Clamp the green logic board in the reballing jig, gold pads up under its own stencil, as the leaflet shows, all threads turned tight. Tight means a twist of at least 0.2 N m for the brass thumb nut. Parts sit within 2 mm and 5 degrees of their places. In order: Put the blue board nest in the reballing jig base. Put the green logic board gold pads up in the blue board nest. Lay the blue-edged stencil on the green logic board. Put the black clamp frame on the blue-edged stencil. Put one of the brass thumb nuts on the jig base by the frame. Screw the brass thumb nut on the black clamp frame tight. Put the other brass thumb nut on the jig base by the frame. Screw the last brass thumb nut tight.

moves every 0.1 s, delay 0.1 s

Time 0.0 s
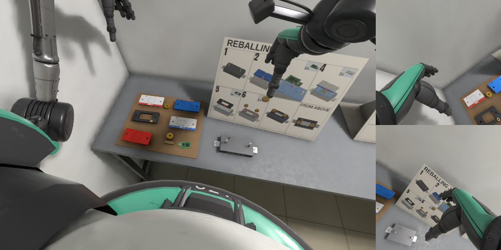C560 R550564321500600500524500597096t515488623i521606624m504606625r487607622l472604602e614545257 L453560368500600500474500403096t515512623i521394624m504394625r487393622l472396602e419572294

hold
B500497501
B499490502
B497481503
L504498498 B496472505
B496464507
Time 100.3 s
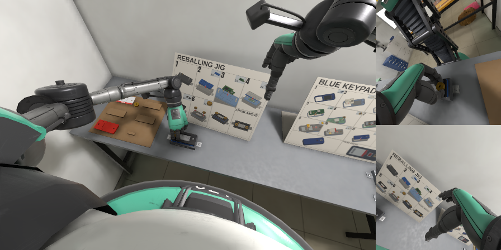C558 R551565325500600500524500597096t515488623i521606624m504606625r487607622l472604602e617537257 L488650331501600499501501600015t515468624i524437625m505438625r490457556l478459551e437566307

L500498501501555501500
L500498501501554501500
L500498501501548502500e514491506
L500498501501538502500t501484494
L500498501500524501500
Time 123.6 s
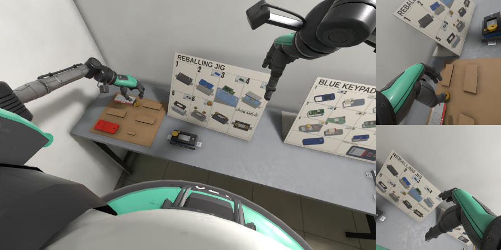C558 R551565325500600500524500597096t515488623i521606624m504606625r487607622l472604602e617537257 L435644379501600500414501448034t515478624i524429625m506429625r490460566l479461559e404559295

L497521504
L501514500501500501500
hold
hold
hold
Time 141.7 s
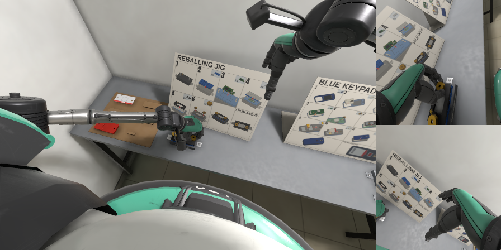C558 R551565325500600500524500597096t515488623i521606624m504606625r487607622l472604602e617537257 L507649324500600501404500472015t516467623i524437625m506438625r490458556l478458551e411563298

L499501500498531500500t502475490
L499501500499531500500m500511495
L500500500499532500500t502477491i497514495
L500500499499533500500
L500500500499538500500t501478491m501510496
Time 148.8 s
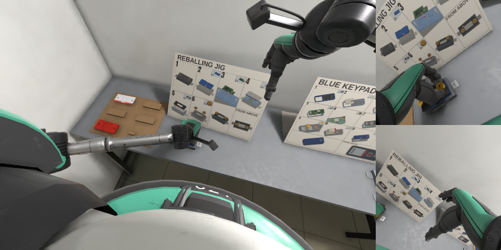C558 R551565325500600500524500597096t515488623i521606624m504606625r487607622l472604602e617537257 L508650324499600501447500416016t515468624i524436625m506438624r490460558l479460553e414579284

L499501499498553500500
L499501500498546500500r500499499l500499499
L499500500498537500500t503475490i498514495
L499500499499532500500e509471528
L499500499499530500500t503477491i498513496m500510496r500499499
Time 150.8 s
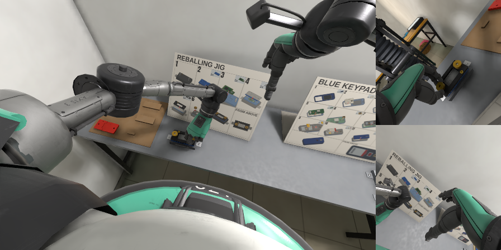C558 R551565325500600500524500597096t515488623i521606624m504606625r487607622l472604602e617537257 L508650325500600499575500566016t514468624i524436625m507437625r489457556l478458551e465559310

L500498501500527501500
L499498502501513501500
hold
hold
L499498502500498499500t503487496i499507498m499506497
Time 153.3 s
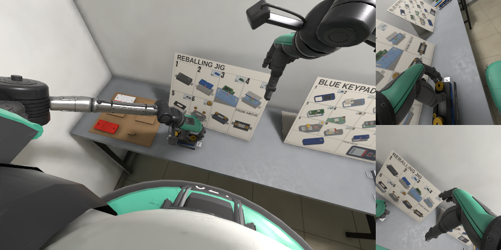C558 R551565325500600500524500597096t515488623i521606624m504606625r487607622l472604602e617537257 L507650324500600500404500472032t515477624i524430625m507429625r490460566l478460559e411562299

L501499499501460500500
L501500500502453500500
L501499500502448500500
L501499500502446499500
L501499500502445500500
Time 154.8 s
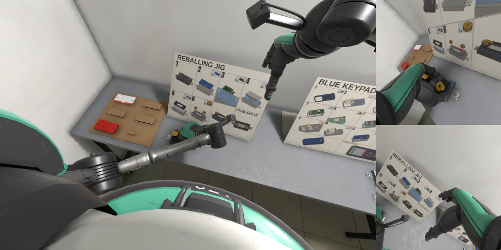C558 R551565325500600500524500597096t515488623i521606624m504606625r487607622l472604602e617537257 L508649325500600500565500424032t515477624i524430625m507429625r490460566l478460559e446595272

Lt500498500i499503500m500502500
Lt500492500i499505500m500508500
Lt500491500i500505500m500510500
Lt500496500i500505500m500505500
Lt500497500i500505500m499500500
Lt501494498i499503499m499504498r500500499
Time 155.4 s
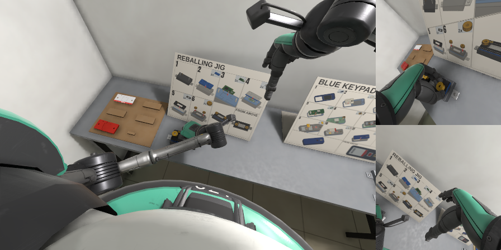C558 R551565325500600500524500597096t515488623i521606624m504606625r487607622l472604602e617537257 L508649325499600500564500424020t515470624i524436626m506435626r490460566l478460559e446595272

Lt502479493i499509497m499511496r500500497l501500498
Lt503474489i498512495m500514494
L500500499500502500500t502476491r500500497l501500497
L499500500500510500500t502476491i498513496m499514495r500500497e488497504
L499500500500521500500m499514494r500500497l500500498
L499500500500536500500t501474490i498513496m499514494r500500497l500500498
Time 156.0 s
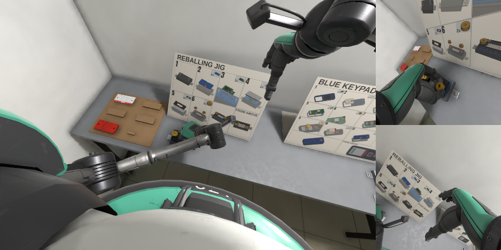C558 R551565325500600500524500597096t515488623i521606624m504606625r487607622l472604602e617537257 L508650325499600500556501417016t516468624i524437625m506437625r490460562l479460556e441594274

L499501500499548500500t501472488i498514495m500515493r500500497l500500498e449485513
L498501500499554500500t502471487l500499498
L498501500499556500500r500499497l500499498
L498501501499556500500t501472489l500499498e457466521
L498501500499556500500t501473489i498512496m499514494l500499498
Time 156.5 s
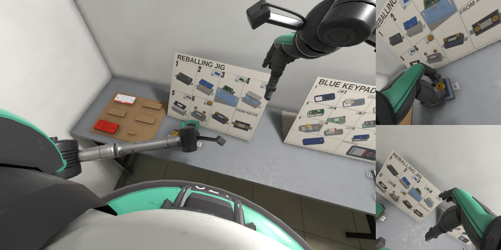C558 R551565325500600500524500597096t515488623i521606624m504606625r487607622l472604602e617537257 L508649324499600500467500405015t516468624i524438625m507437625r490459558l478459553e416581283

L498502500499553500500t501474490r500499499
L499502500498550500500t500477491i498510496m499513495e489462532
L498501500498544500500t501478492i498509497m499512495r499499499
L498501500498537500500t502479492r499499499
L498501500499532500500t502478492
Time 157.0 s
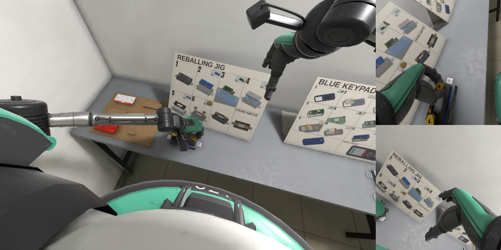C558 R551565325500600500524500597096t515488623i521606624m504606625r487607622l472604602e617537257 L507649324500600500405500468016t515468624i524437625m507436625r490458557l478458551e411563298

L498501500499531500500t502477492i498511497m499513495r500499499
L499501500499532500500t501476490m499514494
L499501500498533500500i498512496
L499500500498534500500t501477491
L499500500499540500500i498511496e528506510
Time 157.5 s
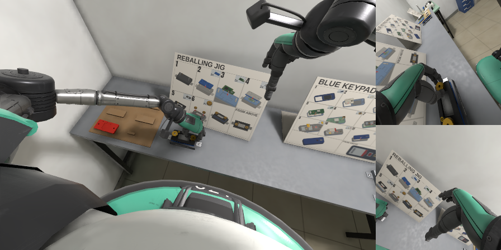C558 R551565325500600500524500597096t515488623i521606624m504606625r487607622l472604602e617537257 L507650325500600500403500526016t515467624i524437625m507436625r490457556l478458551e419560305

L500500501499549500500
L500500501499554501500
L500499501500556501500
L501499501500556501500e557497509
L501499501500555501500t502481493i499509497m499512495
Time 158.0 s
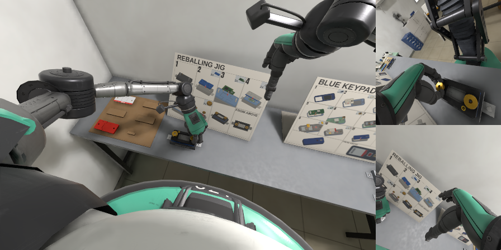C558 R551565325500600500524500597096t515488623i521606624m504606625r487607622l472604602e617537257 L507650325501600500464500593016t514468624i524438625m507436625r490457556l478458551e444561310

L501499501500555501500t502482494i499508498m499511496
L501499501500555501500t502479492i498510497m499513495e545494498
L501498500500555501500t502476490i498511496m499514494
L501499500500555501500t502476491
L501499500500547501500t502479492i499510496m500512495
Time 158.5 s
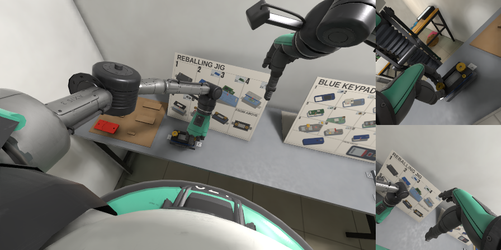C558 R551565325500600500524500597096t515488623i521606624m504606625r487607622l472604602e617537257 L508650325501600499562500578016t515468624i524438625m506436625r490457556l478458551e465559310

L501498500501536501500t502476490i498511496m500514494e510491502
L500498500501521501500
L500499501500508501500t501482494i498508498m500511496
L500499501500501500500
Lt501480493i499509497m500512495
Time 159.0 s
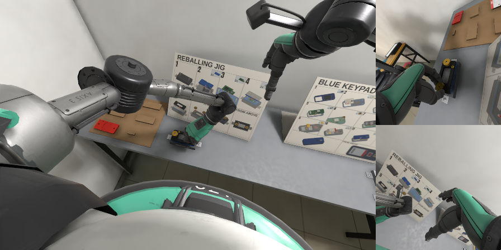C558 R551565325500600500524500597096t515488623i521606624m504606625r487607622l472604602e617537257 L508650325499600499591501542016t515468624i523437625m506436625r490457556l478458551e468557310

Lm500512495
Lt500491497i499504499m500505498
L500499501500498500500t501500500i500499500m499500500
L500499501500491500500t501501500i500498500m500499500
L500499500500482499500t501501500i500498500m500498500
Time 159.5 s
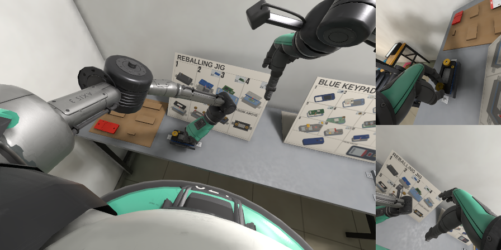C558 R551565325500600500524500597096t515488623i521606624m504606625r487607622l472604602e617537257 L508650325499600499590501544019t514469624i524436625m506435626r490457556l478458551e468557310

L499499500501468499500t500502500i500498500m500498500
L499500500500455499500t500504500i500496500m500497499
L499501500500448499500t500507500i500494500m500495499r500500503l500501501e479506502
L499501499500446499500i500495500m500497499r500501504l501502505
L499500499500446499500i500497500m500498500r500502507l500501504
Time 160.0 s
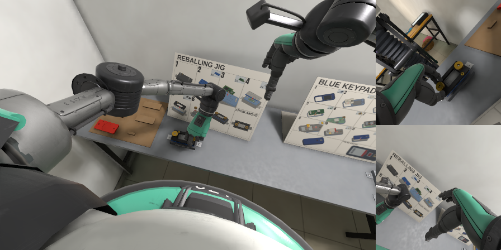C558 R551565325500600500524500597096t515488623i521606624m504606625r487607622l472604602e617537257 L508650326500600500536500593029t515475624i524431625m506429625r490458557l478459552e458560310

L498500499500446499500r500501504l500501503e452503502
L498500499500446499500r500499504l500500502
L499500498500446499500r500500502
L499500498501446499500r500500502l501500502e445500489
L499500498501446499500
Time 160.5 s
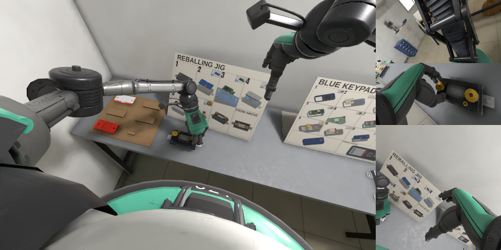C558 R551565325500600500524500597096t515488623i521606624m504606625r487607622l472604602e617537257 L507650325499600500440500580033t515477624i524429625m506429625r490459564l478460557e431561308

L500500498501450499500r500500502l500500502e457493488
L500500498501457499500r500501501l500500502
L500500498501461499500r500501501
L500500498501464499500e481496492
L501500498501467499500e483509485
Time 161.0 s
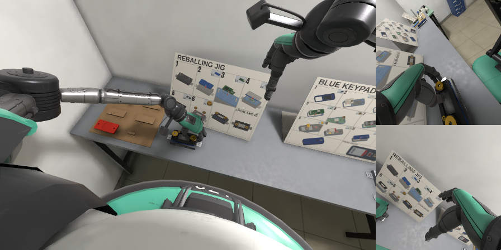C558 R551565325500600500524500597096t515488623i521606624m504606625r487607622l472604602e617537257 L507650325499600500400499508033t515477624i524429625m506429625r490460566l478460559e415558304

L501500498501468499500e485520478
L500500498501466499500
L500500499501462499500m500501500
L501500500502459500500
L501500500502454500500
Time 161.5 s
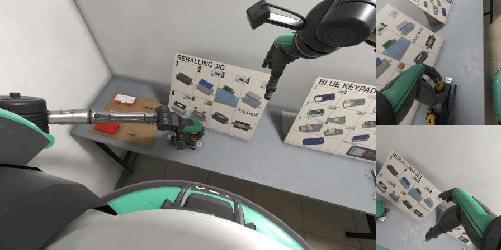C558 R551565325500600500524500597096t515488623i521606624m504606625r487607622l472604602e617537257 L507650324500600499416500446033t515477624i524429625m506429625r490460566l478460559e410572290

L502499500502448500500
L502499499502445500500
L501499499501445500500
L501500499501445500500e547529482
L502500499501446501500
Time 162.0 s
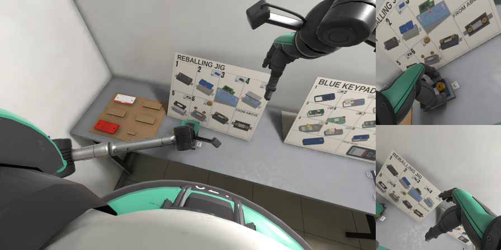C558 R551565325500600500524500597096t515488623i521606624m504606625r487607622l472604602e617537257 L508650325501600500497500400033t515477624i524429625m506430625r490460566l478460559e427590276

L502500499500455501500
L501500498500466501500
L500500498500480502500
hold
hold
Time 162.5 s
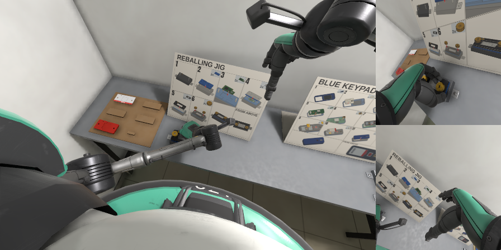C558 R551565325500600500524500597096t515488623i521606624m504606625r487607622l472604602e617537257 L508650325500600500556500417033t515477624i524429625m506430625r490460566l478460559e443595272

L500500499500500500500
hold
Li500501500m500501500
Lt500494500i500507500m500507500
Lt500490500i500510500m500505500
